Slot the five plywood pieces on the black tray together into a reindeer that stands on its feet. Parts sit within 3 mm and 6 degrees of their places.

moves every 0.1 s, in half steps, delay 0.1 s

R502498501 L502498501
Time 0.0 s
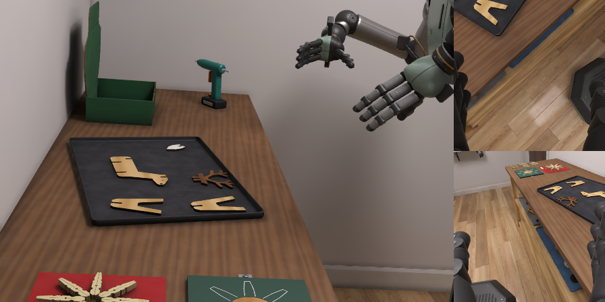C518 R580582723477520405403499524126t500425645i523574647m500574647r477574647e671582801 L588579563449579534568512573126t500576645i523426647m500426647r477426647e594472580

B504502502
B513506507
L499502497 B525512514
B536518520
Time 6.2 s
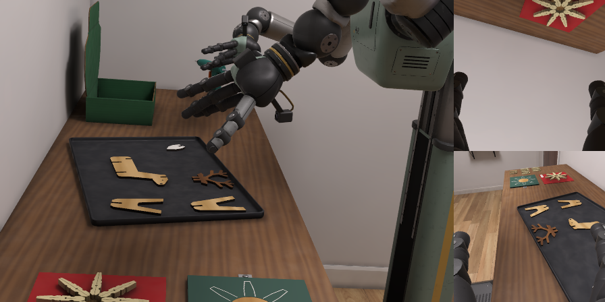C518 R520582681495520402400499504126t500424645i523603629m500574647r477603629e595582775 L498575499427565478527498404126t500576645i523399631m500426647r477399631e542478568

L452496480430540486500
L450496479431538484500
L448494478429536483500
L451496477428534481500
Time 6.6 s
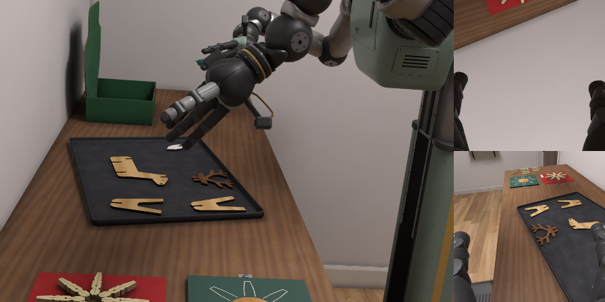C518 R520582681495520402400499505126t500424645i523603629m500574647r477603629e595581775 L486574494426559467496448415126t500576645i523399631m500426647r477399631e533487578

L449496476428534478500
L449496476429532475500e475562545
L447496475430530473500e478564543
L445496476429530472500e479570541
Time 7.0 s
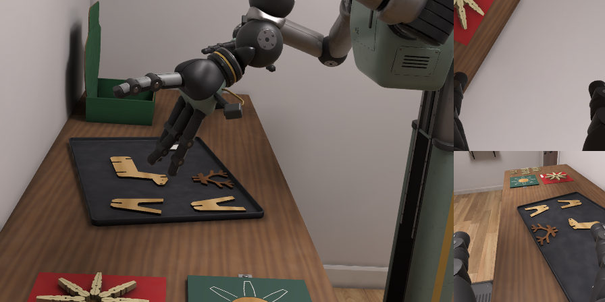C518 R520582681495520402400499504126t500424645i523603629m500574647r477603629e595582775 L474573489426552456465416458126t500576645i523399631m500426647r477399631e527500588

L443496475430528470500e483570534
L440496471429526467500
L437494469429524467500
L435494469433520468500
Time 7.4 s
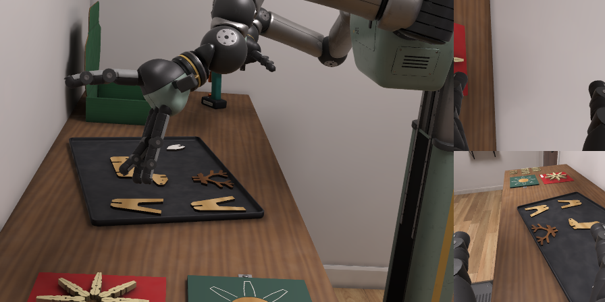C518 R520582681495520402400499505126t500424645i523603629m500574647r477603629e595582775 L461572483427544447442420514126t500576645i523399631m500426647r477399631e523515595

L430494466436518467500
L431492464448514471500
L434492466460510478500
L446494470472506484500
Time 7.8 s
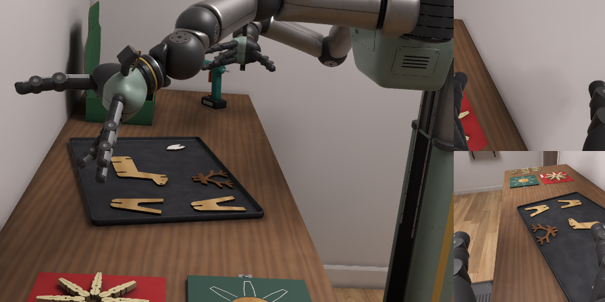C518 R520582681495520402400499505126t500424645i523603629m500574647r477603629e595582775 L444571476429536439430451552126t500576645i523399631m500426647r477399631e521530594

L461496476483502490500
L477494483490500497500
L490496492
hold
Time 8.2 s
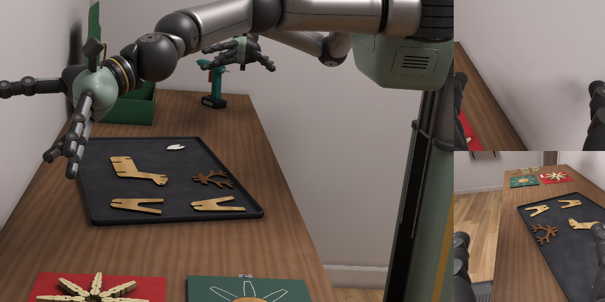C518 R520582681495520402400499504126t500424645i523603629m500574647r477603629e595582775 L436570472430533437429462559126t500576645i523399631m500426647r477399631e521536587

hold
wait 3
L505496498
hold
hold
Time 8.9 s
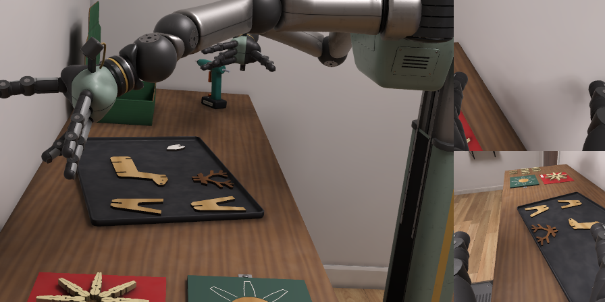C518 R520582681495520402400499504126t500424645i523603629m500574647r477603629e595582775 L436570472430533437429462559126t500576645i523399631m500426647r477399631e521536587

hold
L504498497e501518498
Le504546497
L504500497e507566495
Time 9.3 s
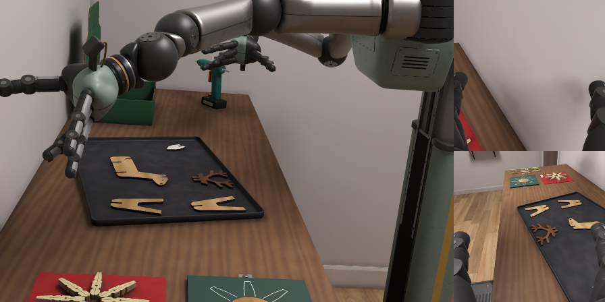C518 R520582681495520402400499504126t500424645i523603629m500574647r477603629e595582775 L437570472430533437429462559126t500576645i523399631m500426647r477399631e521537587

Le511570492
Le512568486
Le516566484
L504498497e519562478
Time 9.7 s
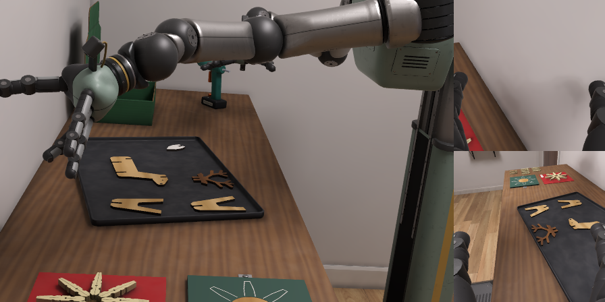C518 R520582681495520402400499504126t500424645i523603629m500574647r477603629e595582775 L436570472430533437429462559126t500576645i523399631m500426647r477399631e524551586

Le522562473
Le525562468
L502498497e527556464
Le529550461
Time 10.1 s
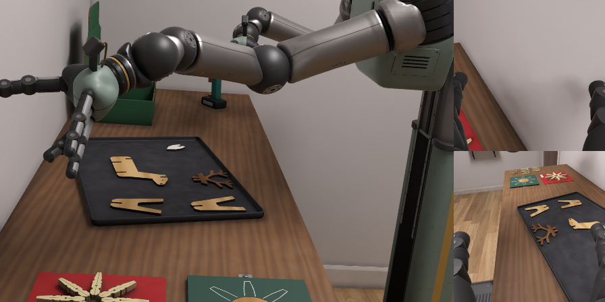C518 R520582681495520402400499504126t500424645i523603629m500574647r477603629e595582775 L437570472430533437429462559126t500576645i523399631m500426647r477399631e528565581

Le530546459
Le531544456
L503496499e534540450
Le536534447
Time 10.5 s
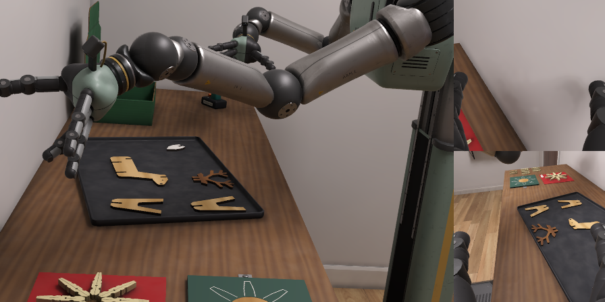C518 R520582681495520402400499504126t500424645i523603629m500574647r477603629e595582775 L436570472430534437428462559126t500576645i523399631m500426647r477399631e535575573

L503496499e537528445
Le536522444
Le536518444
Le525510459
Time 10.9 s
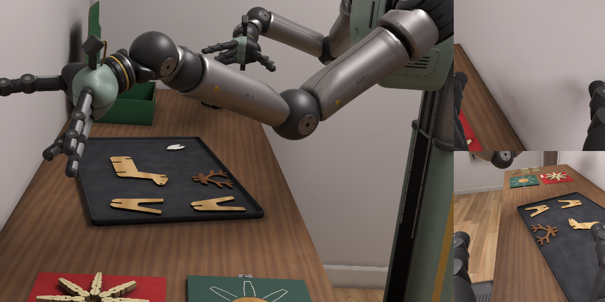C518 R520582681495520402400499504126t500424645i523603629m500574647r477603629e595582775 L436570472430534437428462559126t500576645i523399631m500426647r477399631e543582561

hold
hold
hold
hold
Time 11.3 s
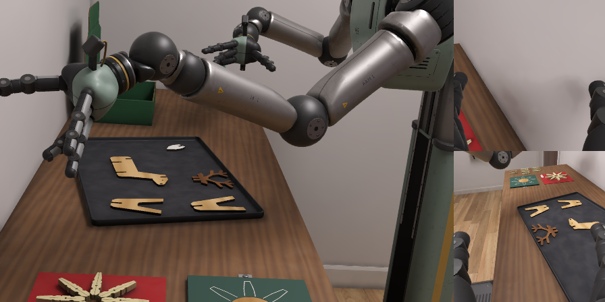C518 R520582681495520402400499504126t500424645i523603629m500574647r477603629e595582775 L436570472430533437429462559126t500576645i523399631m500426647r477399631e546583556

L509500517494504494500t500499500i500498498m500502500r500498498
L513502535486510488500t500495500m500505500
L518506549475518475500t500492500m500508500
L521504553462524465500t500490500m500510500
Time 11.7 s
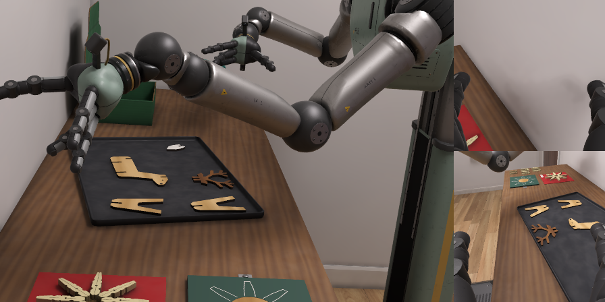C518 R520582681495520402400499504126t500424645i523603629m500574647r477603629e595582775 L438571477429534438430471565125t500573645i523400631m500430647r477400631e548586556

L521504553452532455500t500490500m500510500e552524460
L519504552446538449500t500491500m500510500
L518504546442540447500t500493500m500511500
L516506545438542447500t500494500m500511500
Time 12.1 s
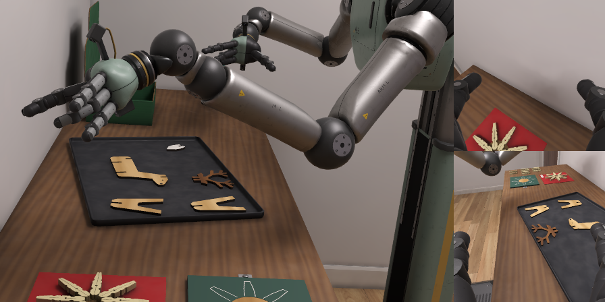C518 R520582681495520402400499504126t500424645i523603629m500574647r477603629e595582775 L442572489427537443447522582101t500561646i523400631m500442647r477400631e559592549

L515504543439544450500t500494499m500511500
L514502540439544453500t500493499m500511496
L515502538438544452500t500492499m500511492e531484456
L514502537438544454500t500492500m500511488e526480457
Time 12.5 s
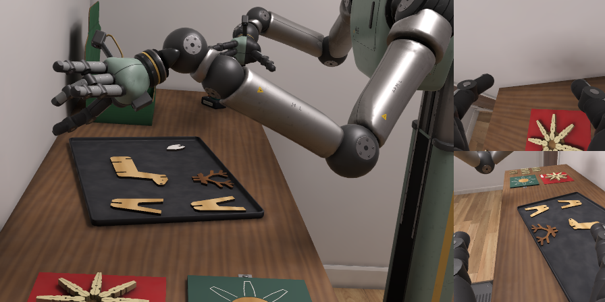C518 R520582681495520402400499504126t500424645i523603629m500574647r477603629e595582775 L445574498424540449491572569080t500554645i523400631m500456645r477400631e568592539

L515502536437546456500t500491498m500510487e521480462
L515502536436546458500t500491495m500510491
L513502535438546459500t500491492m500504495
L513502535437546461500t500491490m500503499
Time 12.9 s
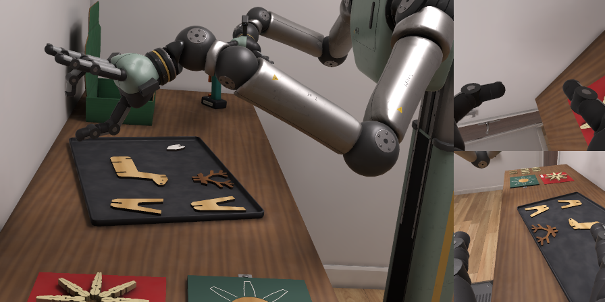C518 R520582681495520402400499504126t500424645i523603629m500574647r477603629e595582775 L447575506421543455536590523057t500544643i523400631m500470631r477400631e574587530

L513502535436548462500t500490488
L513502535436548462500t500490491
L513502535435548464500t500493499i500499499m500507498r500499499
L512500536434550466500t500505504i500498498m500501500r500498498
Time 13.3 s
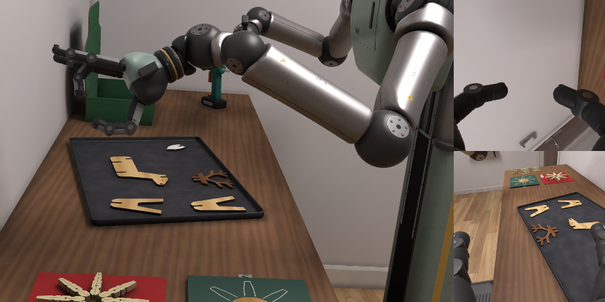C518 R520582681495520402400499504126t500424645i523603629m500574647r477603629e595582775 L450576514420546462558573464043t500532630i523400631m500472631r477400631e577580522

L511502534433550468500t500503499
L511502534434552470500t500499497
L513504535434552470500i500497497r500497497
L512502536433552472500i500498498m500506498r500498498
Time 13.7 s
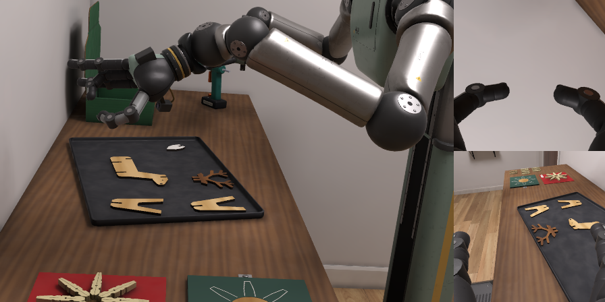C518 R520582681495520402400499504126t500424645i523603629m500574647r477603629e595582775 L452577521418549470547528416042t500533630i523400632m500473631r477400632e579570515

L512502536432552474500t500491497i500501500m500515493r500501500
L515502536431554475500t500498500i500496496m500498500r500496496
L514502537430554477500i500496496m500494502r500496496
L513502535432554478500i500493493r500493493
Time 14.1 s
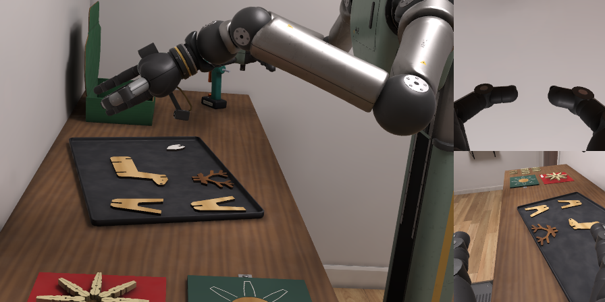C518 R520582681495520402400499504126t500424645i523603629m500574647r477603629e595582775 L455578529417551477510473404031t500528628i523403634m500479628r477403634e580562511

L512502536431554480500
L514504537432556483500t500501500
L514504540431558484500i500496496r500496496
L514502537432556487500
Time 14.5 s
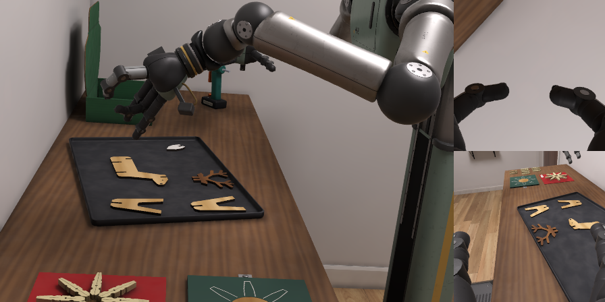C518 R520582681495520402400499504126t500424645i523603629m500574647r477603629e595582775 L457580537417554485468431435039t500529629i523401632m500473630r477401632e581556508

L514504540432556487500
L516504541431556489500
L517504544430558491500
L517504544430558493500i500496496r500496496
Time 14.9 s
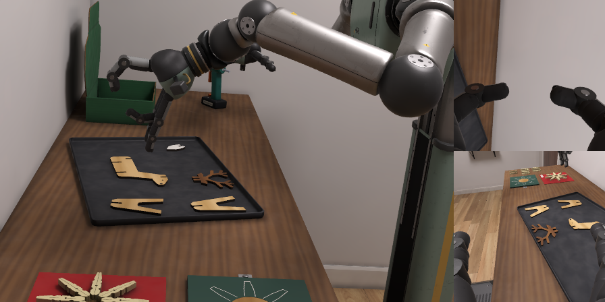C518 R520582681495520402400499504126t500424645i523603629m500574647r477603629e595582775 L460581546417556492445417495040t500530629i523402633m500473630r477402633e581553507

L517504548434556495500
L517506551438552496500
L518506554448544499500
L519506552457536499500i500496496r500496496
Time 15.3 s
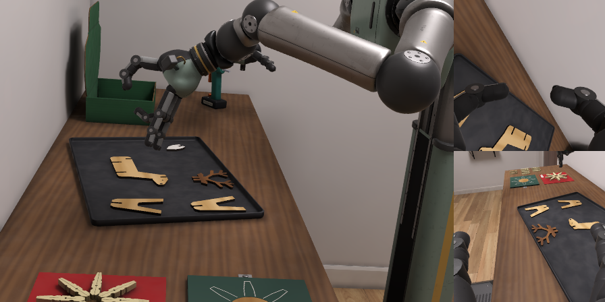C518 R520582681495520402400499504126t500424645i523603629m500574647r477603629e595582775 L463582557418557499452432555040t500530629i523402633m500473630r477402633e579552507

L517504544470526500500
L514502537482518499500
L509502521491508500500
Li500496496r500496496
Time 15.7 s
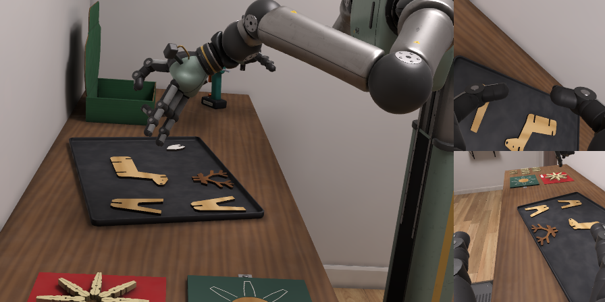C518 R520582681495520402400499504126t500424645i523603629m500574647r477603629e595582775 L466583566418557502463445575040t500530629i523402633m500473630r477402633e577552509

hold
hold
R496502500503498504500t500503500m500497500 L507502508503498499500t500503500m500496500
R488504498506498510500t500507500m500493500 L513506518506496497500t500504500i500496496r500496496
R477504496512496516500t500510500m500490500 L520510530513492493500m500496500
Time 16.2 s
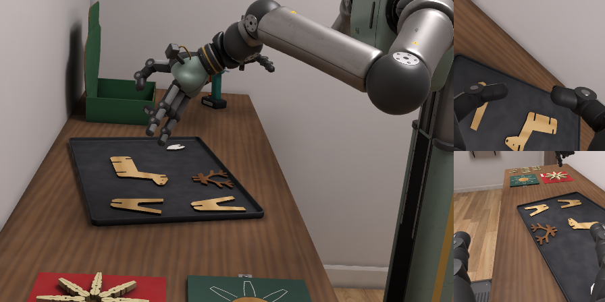C518 R519582681496521402400497504126t500426645i523603629m500572647r477603629e594581775 L467584567418558502462444574042t500531629i523402633m500471630r477402633e576553509

R473502494516494520500t500511500m500490500 L528512536517486491500
R471498495520492530500t500509499m500490499 L537512544523480488500
R469494494525488537500t500508499m500490499 L545510550530476483500i500496496r500496496e446494527
R467492493530484542500t500506500m500489500 L549508552535470478500e434466528
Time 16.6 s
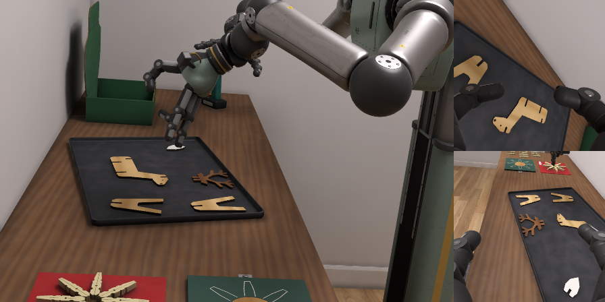C518 R513583680496533406402479497103t500438645i523603629m500558647r477603629e585577777 L474587576423564502450438560047t500533629i523403634m500468630r477403634e570555513

R470492492531480543500t500506500m500489500 L545508550536466477500e432444528
R473496492532478541500t500507500m500489498e429448500 L538508546534464476500e435422526
R474498493532476541500t500508500m500488494e435436502 L534508542533462477500i500496497r500496497e445412524
R473502494531474538500t500509500m500488489e436438496 L529510539531460476500e449418531
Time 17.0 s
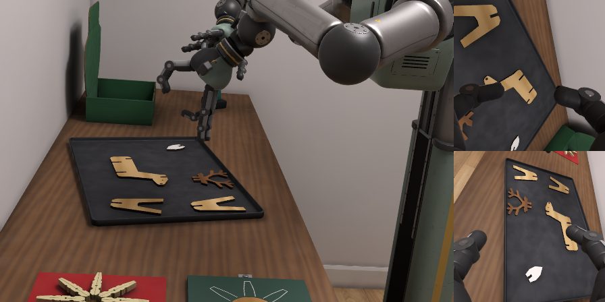C518 R506583679497553415415453474083t500445645i523603629m500545645r477603629e570567778 L482589586434575502428436527048t500534629i523403634m500468630r477403634e557544518

R474504493531472538500t500509499m500489486e433444488 L524516539532458475500e456436535
R473510492533468539500t500509496m500496493e433446481 L515518538532456475500i500496496r500496496e458444538
R473514492534464537500t500509493m500497494e432446474 L513520539530454475500e462446543
R474520493534462533500t500509491m500498498e432446469 L507522536527452476500i500496497r500496497e461444545
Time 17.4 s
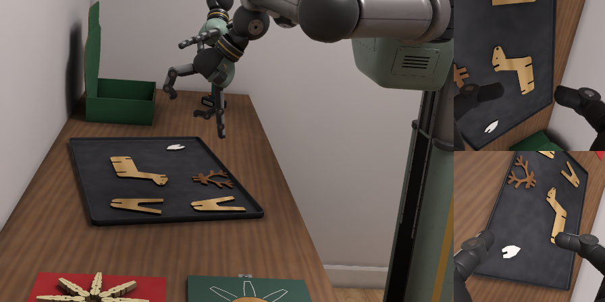C518 R499586678497571429440442444061t500455643i523603629m500533633r477603629e556554776 L487593595447585501416448487048t500534629i523400632m500468630r477400632e547529525

R475524491534460530500t500509488m500498498e435444464 L501524535525450475500i500497498r500497498e465450547
R475528491534458530500t500504493e437444461 L492528535525450475500i500496496r500496496e466452552
R477534492535458528500t500502495e442442456 L489532533523450476500i500499499r500499499e470456554
R477542492535456524500t500501497e444442448 L483534530520448477500i500498498r500498498e468472558
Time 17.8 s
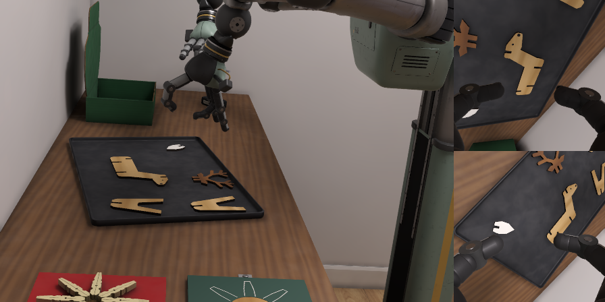C518 R494592676498586448475450417049t500465632i523603629m500531631r477603629e543542769 L486600602463593500420469448048t500534629i523399630m500468630r477399630e539517535

R477546492534454521500t500503497e443442443 L476538530517448477500e465492558
R476554494533452518500t500501503i500499501m500496499r500499501e445442435 L467544527515448477500e463512562
R476560494533452514500t500498503i500500501m500500499r500500501e447444427 L463548525513448477500e461532565
R477566492533454511500t500499500m500501500e449452419 L459552525510448478500e462542568
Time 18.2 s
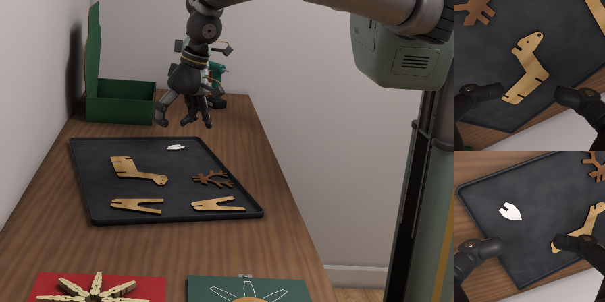C518 R488604675499596471513471405046t500466631i523602629m500530630r477602629e531529758 L480609609480598500444489418048t500534629i523399631m500468630r477399631e532514548

R481570494529456509500t500502497e454470417 L456556521506452481500e465534579
R484570496526460507500e460494423 L456556517503458483500e470532582
R487566495520468504500i500501499r500501499 L460552514503466486500e476538571
R491558495515476502500 L466546511503474490500
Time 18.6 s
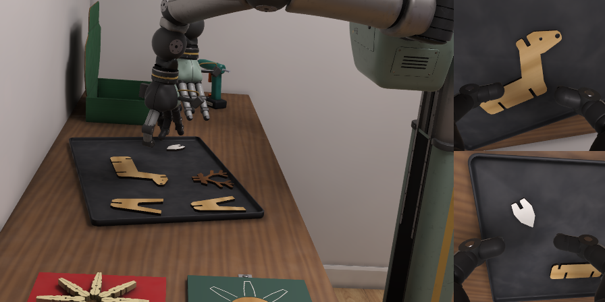C518 R483619674500600491544492411046t500467629i523601630m500531631r477601630e522523741 L470621613495600500475498403048t500534629i523399631m500468630r477399631e525522564

R495552497513482501500 L476540507501480494500
R497540496509486500500 L485532503500486496500
R499528497504492500500 L490524501499492497500
R501514498502496501500 L496514500
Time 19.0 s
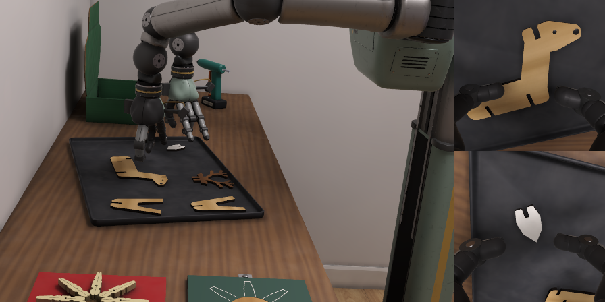C518 R481630674501600499556499417046t500468629i523601630m500531631r477601630e518527731 L465630614500600500488500401048t500534629i523399631m500468630r477399631e522529575

hold
hold
R503498499
hold
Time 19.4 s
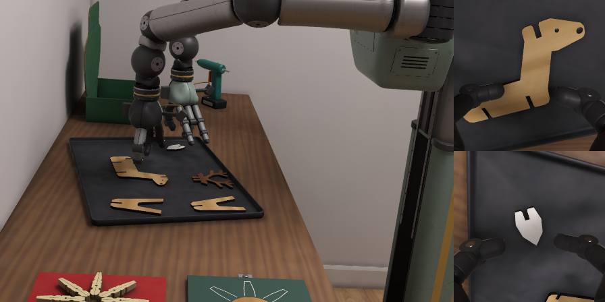C518 R481631674500600500556500417046t500468629i523601630m500531631r477601630e517528730 L464631615500600500489500401048t500534629i523399631m500468630r477399631e522531577

hold
hold
R504496500
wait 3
R503512499 L502510497
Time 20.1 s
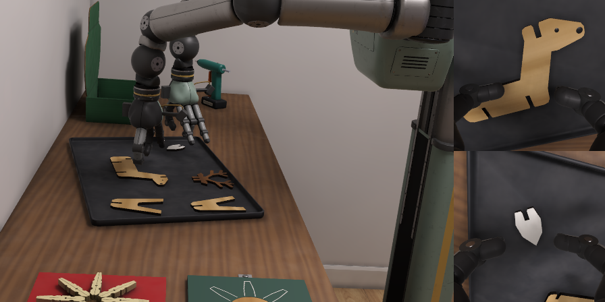C518 R482631674500600500556500417046t500468629i523601630m500531631r477601630e517528730 L464631615500600500489500401048t500534629i523399631m500468630r477399631e522531577

R503524499 L501522494
R502528501 L502528492500498500500
R502524501 L502524492
R503522499 L503520495
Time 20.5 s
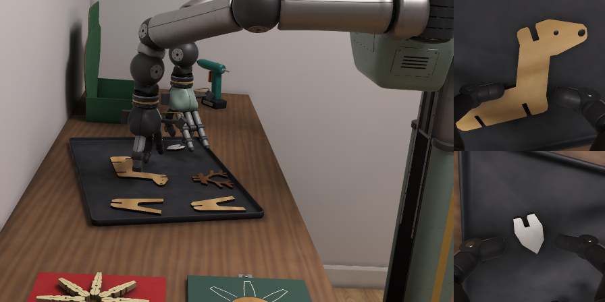C518 R482636674500600500556500417046t500468629i523601630m500531631r477601630e517530730 L464636613500600500490500401048t500534629i523399631m500468630r477399631e522533577

R503520499 L503518495
R503516499 L504516497
R501512498 L503514499
R503510499 L503510499
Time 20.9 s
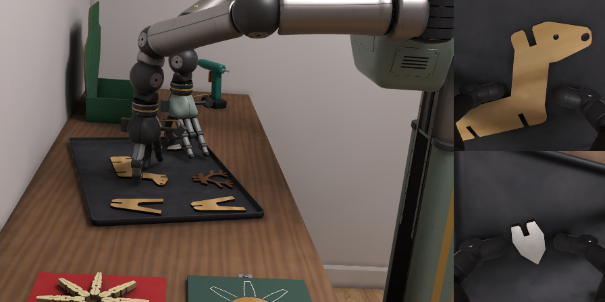C518 R482640674500600500556500417046t500468629i523601630m500531631r477601630e517533729 L464640613500600500489500401048t500534629i523399631m500468630r477399631e522536577

R503506499 L503506499
R502502501 L503502499
hold
hold
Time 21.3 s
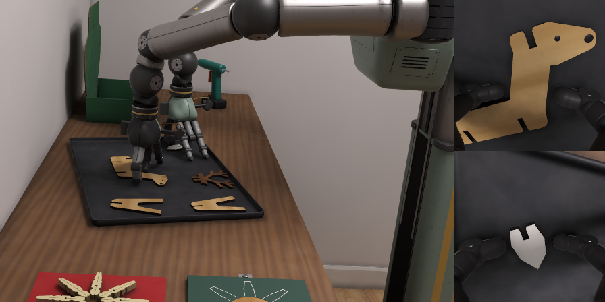C518 R482642674500600500556500417046t500468629i523601630m500531631r477601630e517534728 L464641613500600500490500401048t500534629i523399631m500468630r477399631e522537578

hold
Rt500506500m500497500 Lt500497500i500499499m500503500r500499499
Rt500507500m500495500 Lt500496500m500505500
hold
Rt500504500m500495500 Lt500495500i500498498m500505500r500498498
Rt500503500m500495500 Lt500494500m500505500
